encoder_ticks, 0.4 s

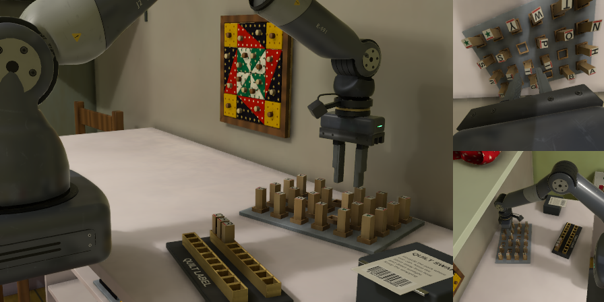R joints 2 64 54 0 62 -16, 656 -22 83, 0 0 -100, -23 97 0, 32. Torso joints 580. Base. Camera -77 -730 351, 53 82 -21, 84 -54 1
2073,2780,2666,2050,2748,1868,32,580,0,0,2048

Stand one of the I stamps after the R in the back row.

2072,2808,2660,2049,2727,1942,32,580,0,0,2048
